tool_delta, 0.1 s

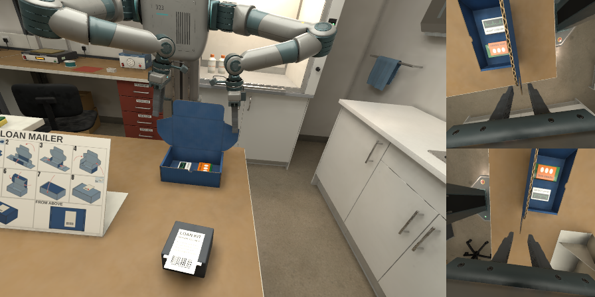R -244 362 851, -15 99 0, -6 -1 -100, 39. L 90 398 831, 14 99 -1, 6 0 100, 40. Base. Camera 1388, 5 52 85, 100 -9 0

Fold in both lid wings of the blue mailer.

R520500524500501500497 L500500508500500500500 B500500500
